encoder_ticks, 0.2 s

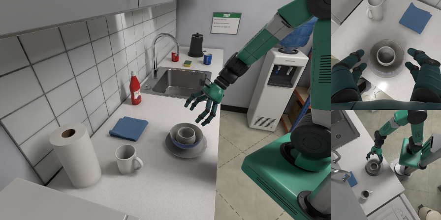R joints -14 11 135 69 37 -32, 393 230 1089, 12 61 -78, 98 -20 0, 98, tips 18 -57 147, 18 57 147, -18 57 147, -18 -57 147. Torso joints 849. Camera -67 624 1520, 72 -39 -57, -48 -88 0
1885,2175,3579,2832,2469,1680,98,18,-57,147,18,57,147,-18,57,147,-18,-57,147,849

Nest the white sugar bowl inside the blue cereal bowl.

1933,2134,3589,2786,2506,1700,98,18,-57,147,18,58,147,-18,56,147,-18,-57,147,849
